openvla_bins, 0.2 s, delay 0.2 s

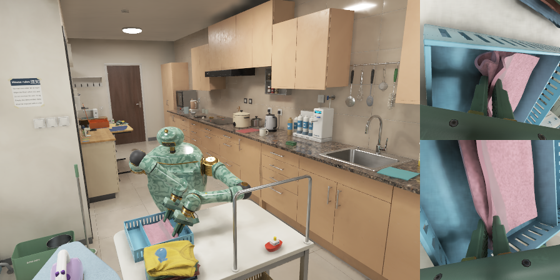R -249 456 1530, -40 92 -6, -80 -38 -46, 9. L -177 486 1384, -46 89 5, -79 -38 -48, 8. Base. Camera 824, -3 -97 -22

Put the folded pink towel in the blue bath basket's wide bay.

128 128 128 128 128 128 10 128 128 128 128 128 128 11 128 128 128
